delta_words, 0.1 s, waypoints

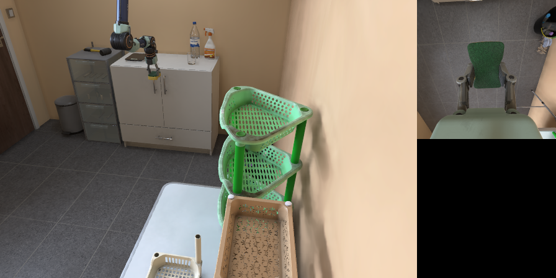R -379 691 2019, 4 98 19, 98 0 -17, 47. Base. Camera 804, 0 52 86, 100 0 0

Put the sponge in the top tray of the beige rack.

R left 1 away 1 tipaway 0 close 2 B469496500
